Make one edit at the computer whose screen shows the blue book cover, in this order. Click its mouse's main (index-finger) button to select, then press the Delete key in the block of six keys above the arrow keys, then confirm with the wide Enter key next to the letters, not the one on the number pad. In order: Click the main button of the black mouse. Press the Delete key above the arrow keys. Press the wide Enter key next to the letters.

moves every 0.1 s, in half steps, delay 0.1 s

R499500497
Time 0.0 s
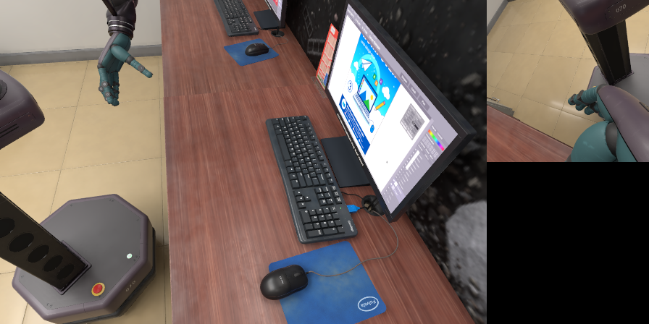C552 R429611396558549435419543460096t515488623i521606624m504606625r487607622l472604602e384505409

Rt507504501i500503499m500501500
Rt537527501i501509496m500509499r500504499
Rt558557487i503525486m500522495r499513495l497504497
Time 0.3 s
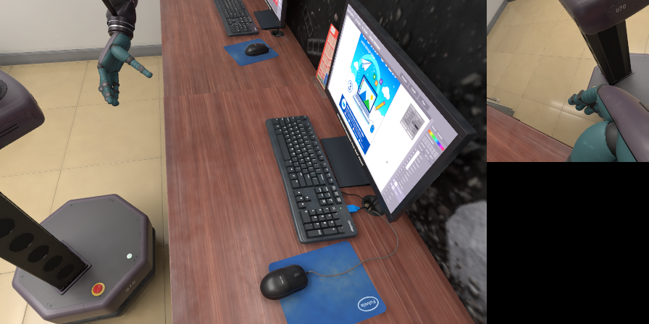C552 R429612396558549435419543460096t519490624i521607624m504607625r487607622l472604602e384505409

Rt552582467i505531479m500539482r497528485l494509493
Rt512589453i505531475m500536479r495531480l490516486
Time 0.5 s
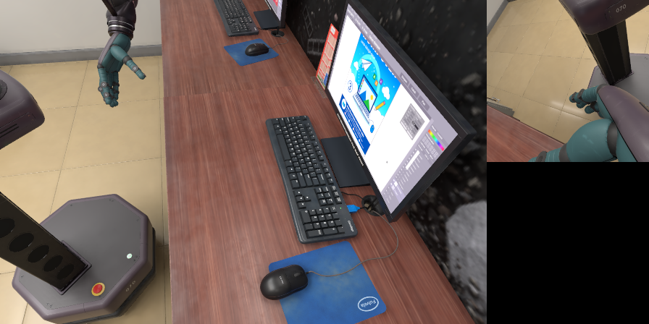C552 R429612396558549435419543460083t563523620i523621617m504622623r487615619l471605602e384505409

Rt487564463i503517483l491516485
Ri501503496m501508493r498509492l494508492
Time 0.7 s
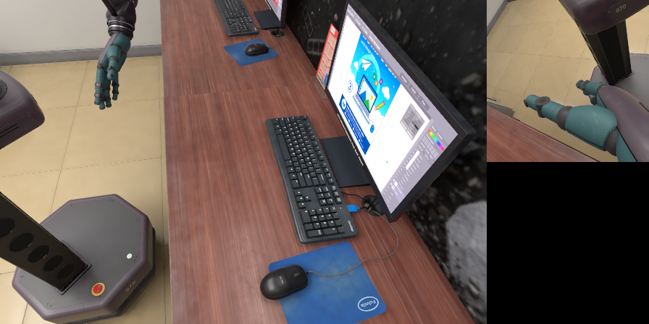C552 R429612396558549435419543460048t576581588i526640601m504648608r484637605l465614595e384505409

Rt488510495i499496504m501499501r500503497l497503497
Rt494494506i493475519m500472518r500490508l499499500
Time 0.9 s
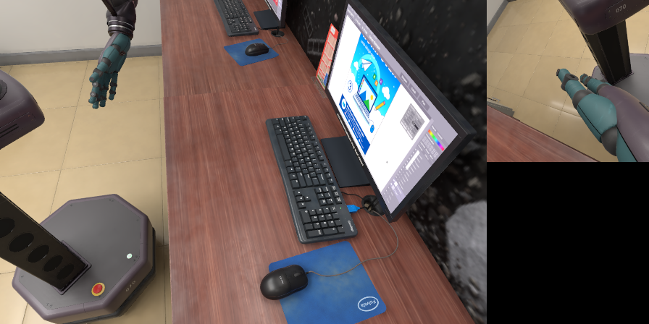C552 R429612396558549435419543460031t562600577i526640602m504651604r483642601l462618591e384505409

Rt491479512i491443526m499426517r502451520l502477512
Rt482465511i493423518m501401481r506410500l510437506
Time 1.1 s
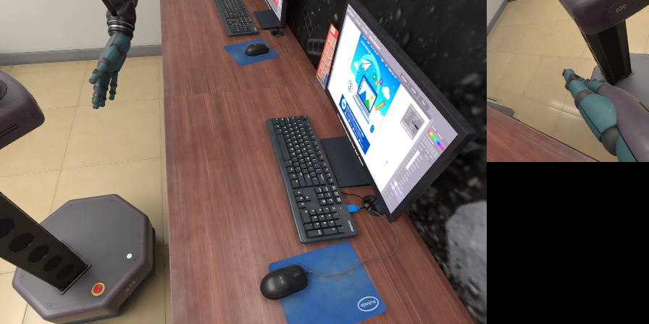C552 R429612396558549435419543460018t558598581i522625614m504636616r483636605l461617592e384505409

Rt471456500i497439506m502422454r507412462l515425477
Rt473464493m503464454r505447447l512447456
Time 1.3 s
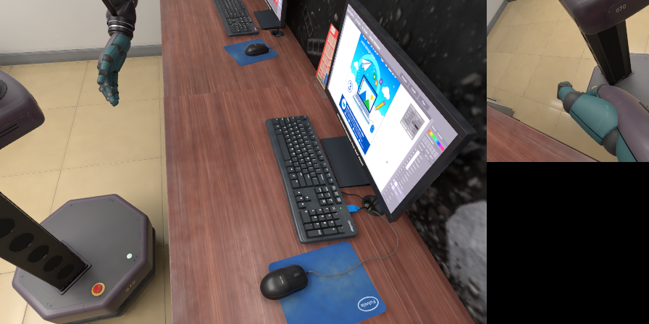C552 R429612396558549435419543460000t546576589i517574629m504561610r487572615l468574605e384505409

Rt481476495m501493478
Rt491490497i500497499l503498483
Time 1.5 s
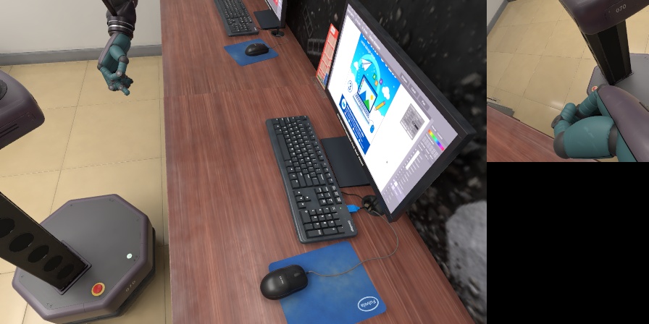C552 R429612396558549435419543460000t529552584i517555627m506544578r490540574l476539569e384505409

Rt497497498i500497499m500500498r500500496l501500495
R513500487497494503500t497498498i500494498
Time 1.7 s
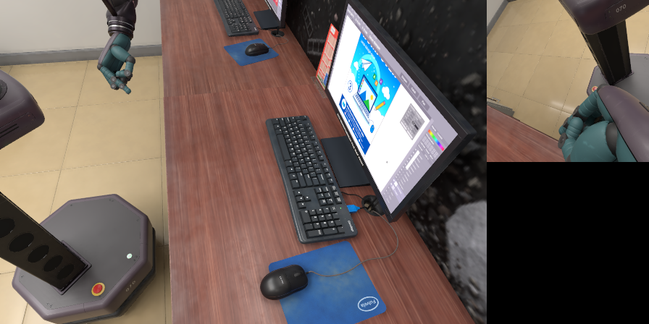C552 R429612396558549435419543460000t523546582i517553626m506543575r490540567l477538561e384505409

R532504469490486509500t498498498
R555510449485476514500
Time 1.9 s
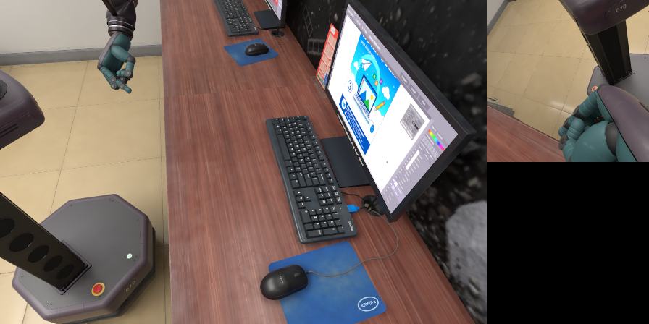C552 R430612395558549436419542458000t522545581i517550625m506543574r490540566l478539560e385506409

R569514435479470518500
R578516427476466519500i500499500
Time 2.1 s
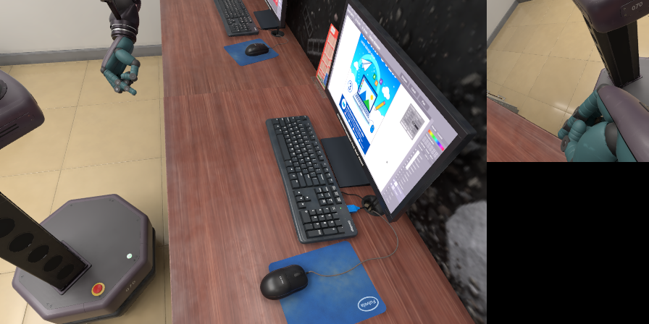C552 R435613390561549437421536451000t521544580i517548624m506543574r490540566l478539560e388508410

R581514424476464521500
R582514422476462521500
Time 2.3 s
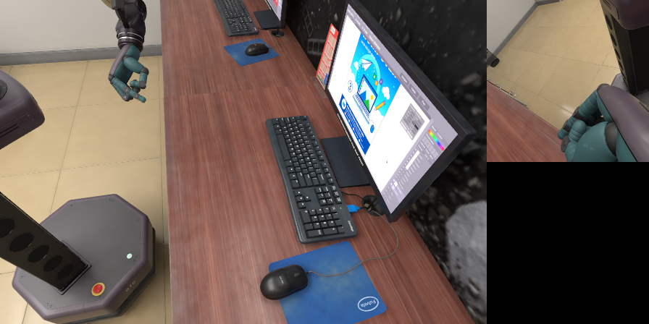C552 R442614384564548440424527441000t521544580i517548625m506543574r490540566l478539560e392510410

R581516424476462521500
R579516423476464521500
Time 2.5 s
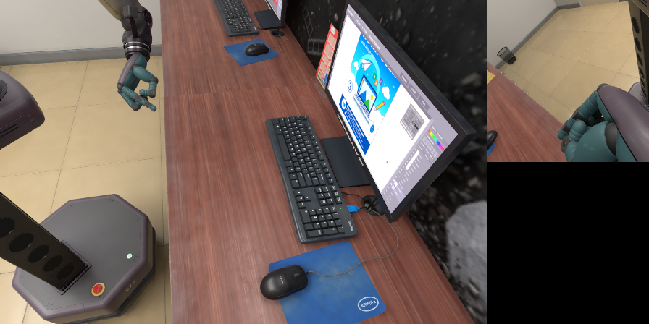C552 R450615378567548444430518431000t521544580i517547624m506543574r490540566l478539560e395513410

R581516424476464521500i500501500
R581516424476464521500
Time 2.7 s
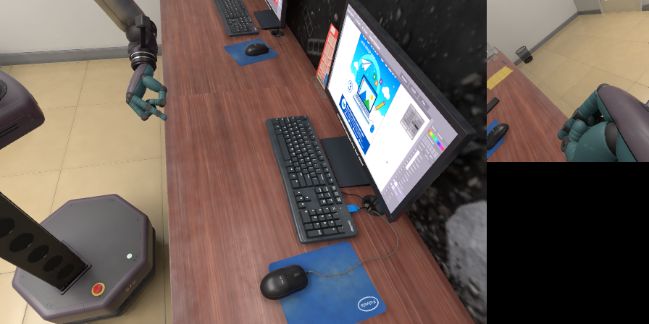C552 R457617372570549448437508423000t521544580i517547624m506543574r490540566l478539560e399515410

R581518424476464519500i500501500
R581518424476464519500
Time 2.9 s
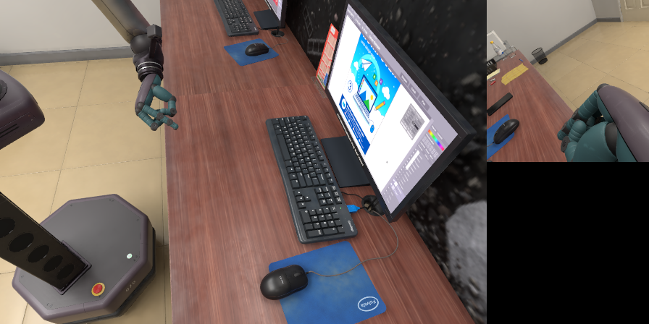C552 R464618365572550452445498416000t521544580i518546624m506543574r490540566l478539560e403518410

R581518424476462519500i500502501
R581518424476464521500i500502501
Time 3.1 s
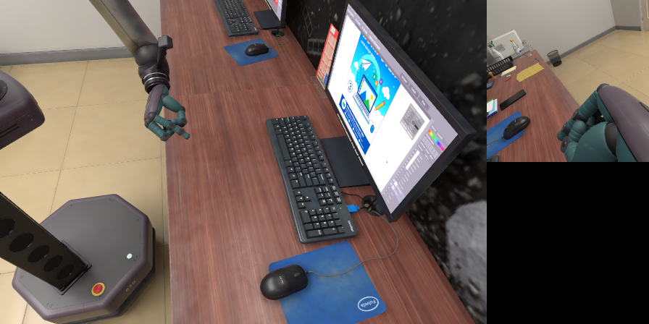C552 R471620359574551456454489412000t521544580i518546624m506543574r490540566l478539560e407522410

R580520426476464521500
R580520426476464519500e550548483
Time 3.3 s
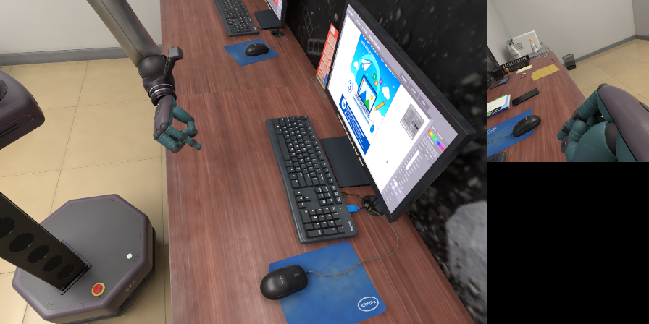C552 R480622351575553461468478408000t521544580i518547624m506543574r490540566l478539560e411526409

R583522425476464519500
R583522425476464519500
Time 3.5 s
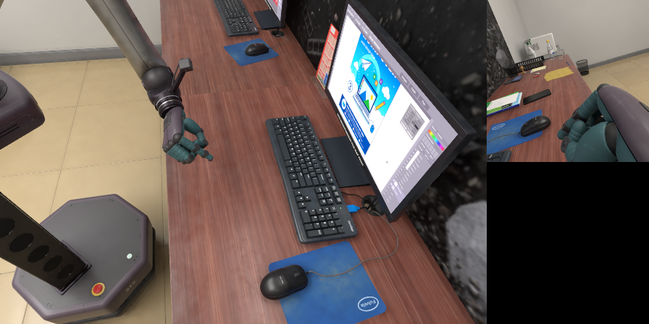C552 R485624346576555464476472407000t521544580i518548624m506543574r490540566l478539560e415530408

R580522426476464519500
R580524426476464519500e550554466
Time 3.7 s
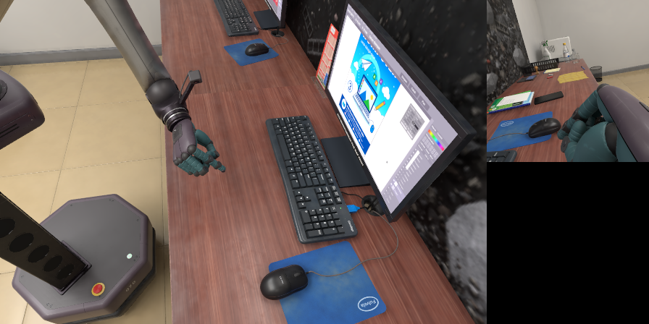C552 R493626340576557468488464407000t521544580i518548624m506543574r490540566l478539560e419534406

R580524426476464519500e548554457
R580528426478466520500e549556449
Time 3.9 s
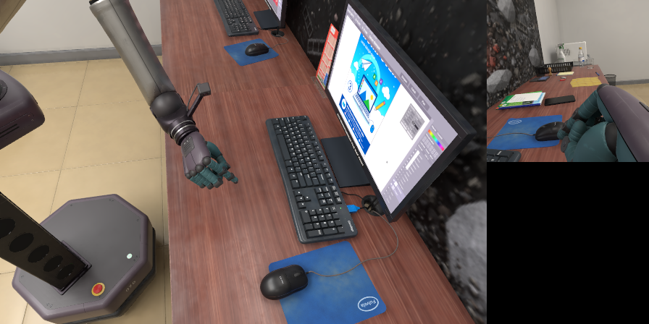C552 R500628334575560472500457410000t521544580i518548625m506543574r490540566l478539560e424539403

R580528428478466520500e547558444
R580530428478466520500e544560439
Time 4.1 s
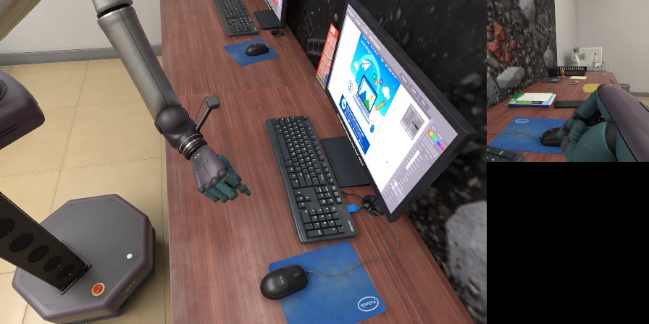C552 R506631328574563475512452413000t521544580i518548625m506543574r490540566l478539560e428544398

R580534428477466518500e540560431
R577538429477466518500
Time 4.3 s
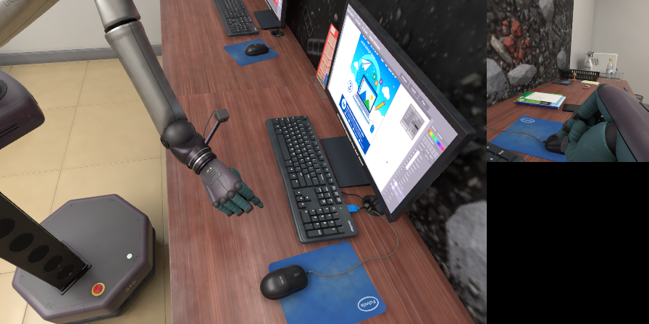C552 R513634322572566478524447418000t521544580i518548625m506543574r490540566l478539560e431549392

R576542433479466518500
R567542440482470515500
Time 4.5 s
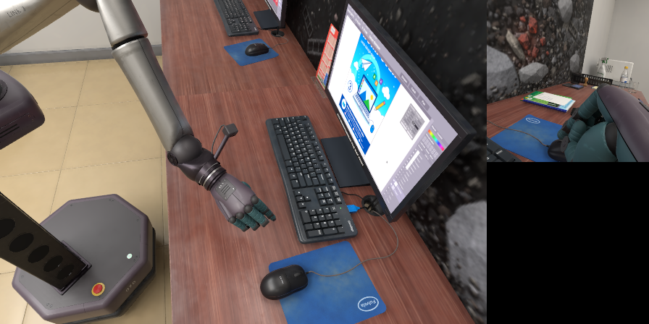C552 R520638316571568481534443425000t521544580i518548625m506543574r490540566l478539560e434555386

R552538452485476512500
R532526469491486508500
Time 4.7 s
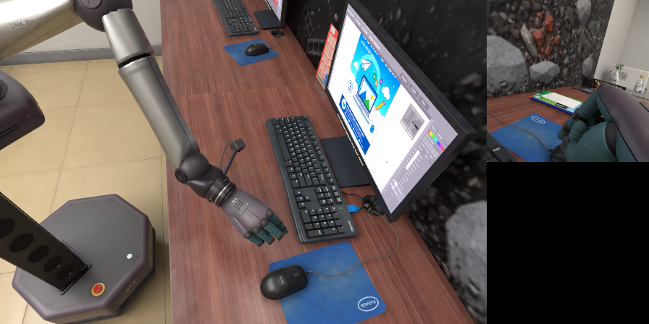C552 R526642311569571483544441432000t521544580i518548625m506543574r490540566l478539560e436561380

R515512486
hold
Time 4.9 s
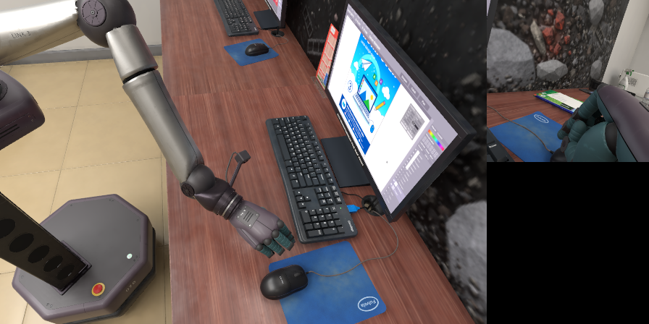C552 R529644308567572484548441435000t521544580i518548625m506543574r490540566l478539560e437563378

R500500500500498500500
hold
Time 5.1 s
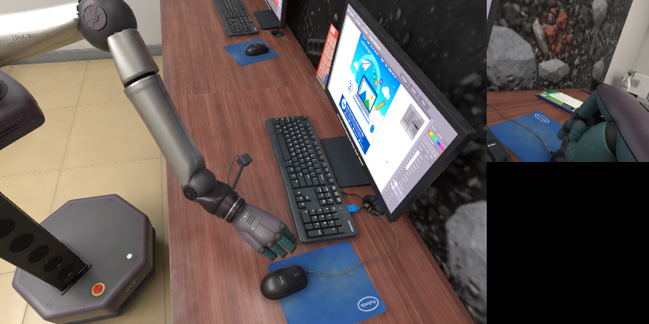C552 R529644308567572484548441435000t521544580i518548625m506543574r490540566l478539560e437563378

R498498499
hold
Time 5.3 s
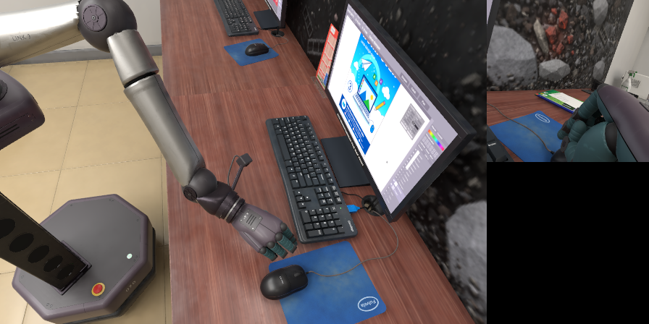C552 R529645308567572484549441436000t521544580i518548625m506543574r490540566l478539560e437563378

R500500494
R507516473501502498500e505524472
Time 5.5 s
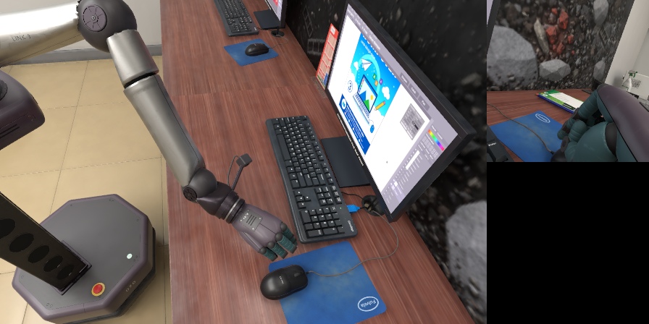C552 R529644308567572485549441436000t521544580i518548625m506543574r490540566l478539560e437563377

R512534451503504497500e507544454
R512548447505504498500e507554449
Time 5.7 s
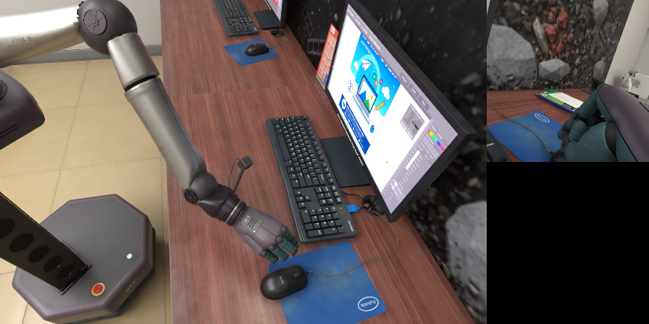C552 R530647304568572484548441435000t521544580i518548625m506543574r490540566l478539560e438566374

R508550458505504498500e504552457
R503546478
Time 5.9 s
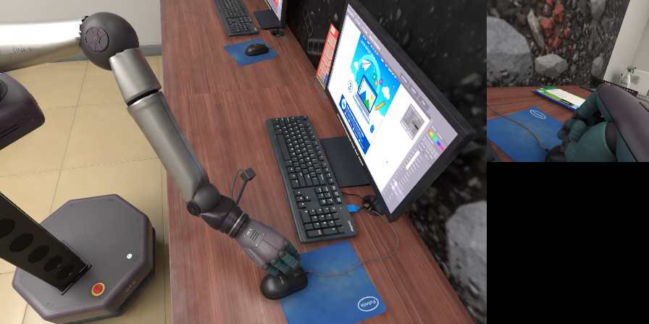C552 R531652300568572485547442433000t521544580i518548625m506543574r490540566l478539560e438571370

R501538492
R499530497
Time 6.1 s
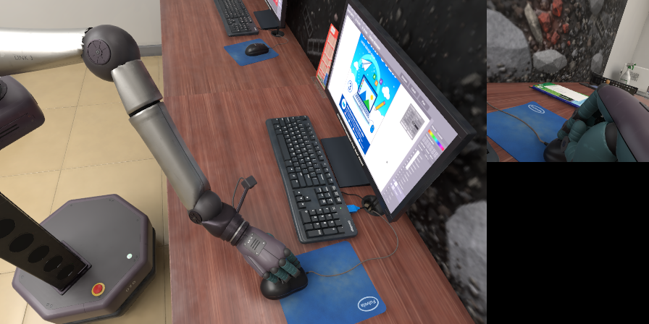C552 R532655299568572485546442433000t521544580i518548625m506543574r490540566l478539560e438574368

R498524499
hold
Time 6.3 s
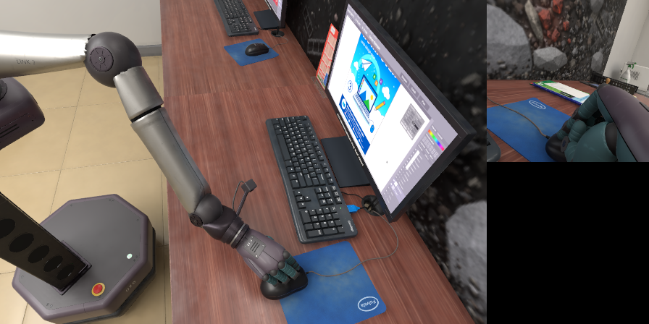C552 R532658299568571485546442433000t521544580i518548625m506543574r490540566l478539560e438577368

R496500499
R496470499
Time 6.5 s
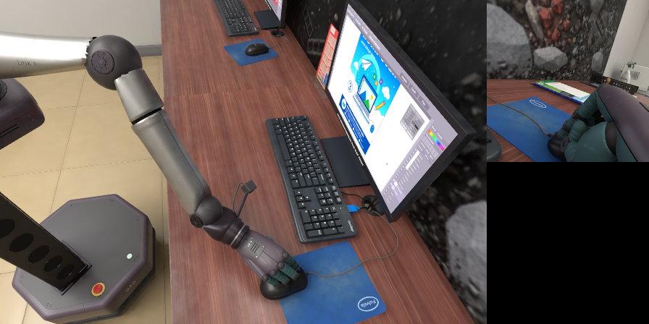C552 R532658299568571485546442433000t521544580i518549625m506543574r490540566l478539560e438577368

R498446499
R497448501i499499500
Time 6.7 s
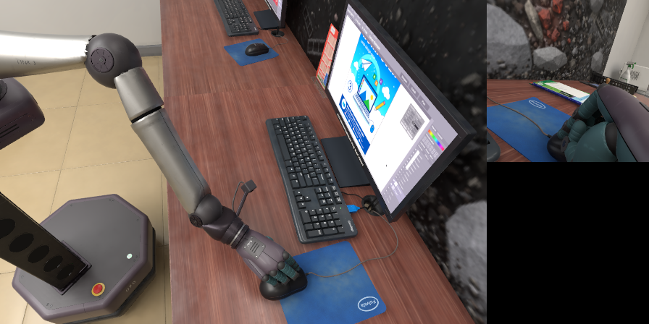C552 R532654299568571485546442433000t521544580i518548625m506543574r490540566l478539560e438574369

R497468501
hold
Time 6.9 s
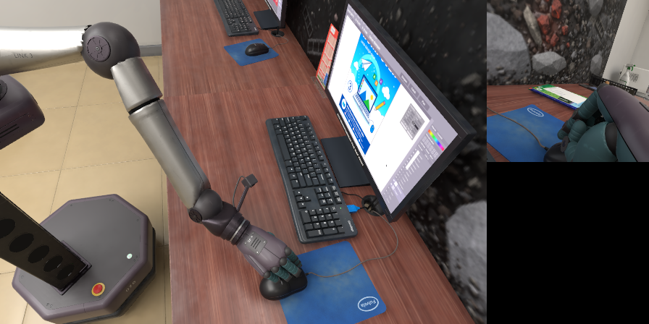C552 R532651299568572485546442433000t521544580i517547624m506543574r490540566l478539560e438571370

hold
hold
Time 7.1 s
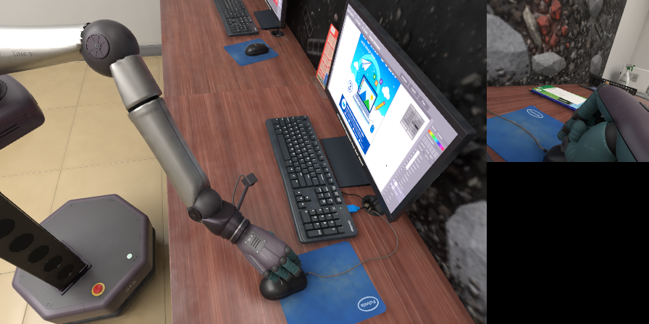C552 R532651299568572485546442433000t521544580i517546624m506543574r490540566l478539560e438571370

hold
hold
hold
R496498501
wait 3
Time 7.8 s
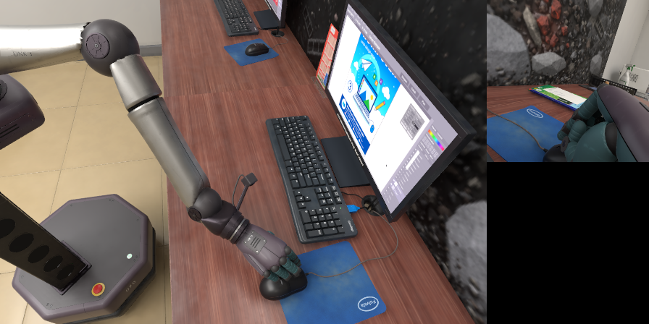C552 R531651299568572485546442433000t521544580i517546624m506543574r490540566l478539560e438571370

R510482527500496500500
R522468554500492500500e498472518
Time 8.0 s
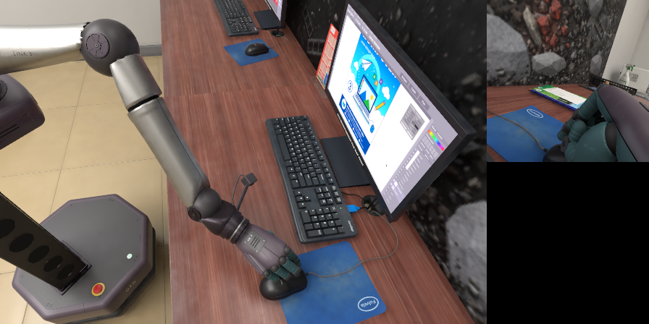C552 R532650300568572485546442433000t521544580i517546624m506543574r490540566l478539560e438570370

R536462586500486500500
R543468603502484501500
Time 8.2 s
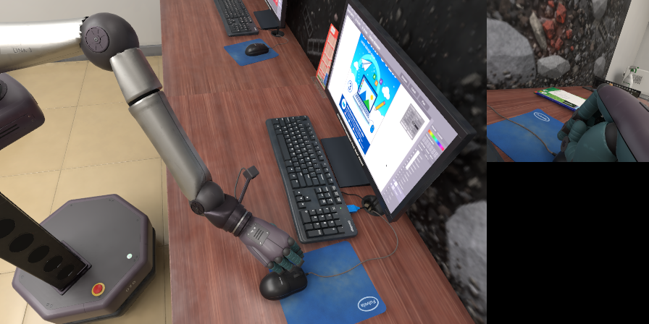C552 R535647306569571487548442435000t521544580i517546624m506543574r490540566l478539560e438567373

R547478615502484501500
R550486619503484499500
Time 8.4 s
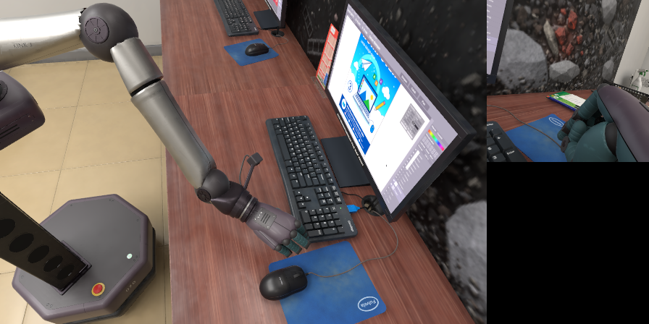C552 R539645316569572491552442437000t521544580i517546624m506543574r490540566l478539560e437566377

R550496621501484498500e497510546
R550504619500482500500
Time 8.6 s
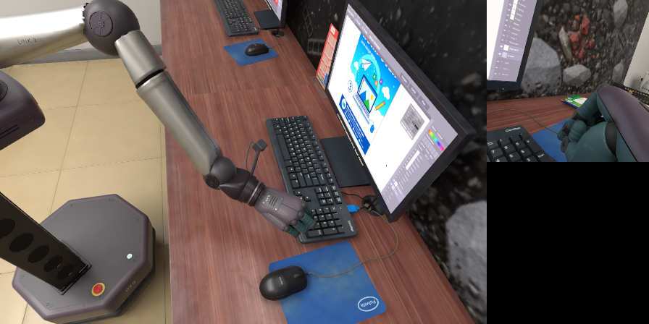C552 R545645329570572495555442440000t521544580i517546624m506543574r490540566l478539560e437567382

R550512619500482500500
R547518615502484501500
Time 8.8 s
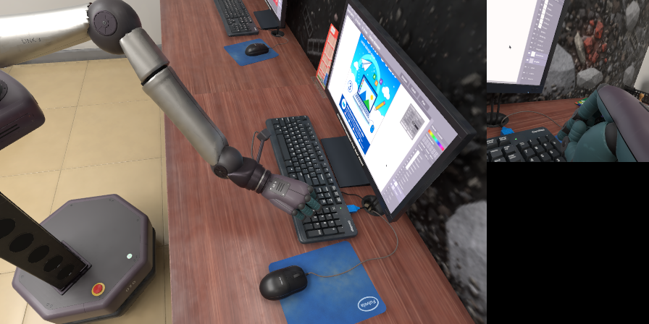C552 R548645337570572498558442442000t521544580i517546624m506543574r490540566l478539560e437568385

R538522598502486501500
R529518575501490498500e502534513
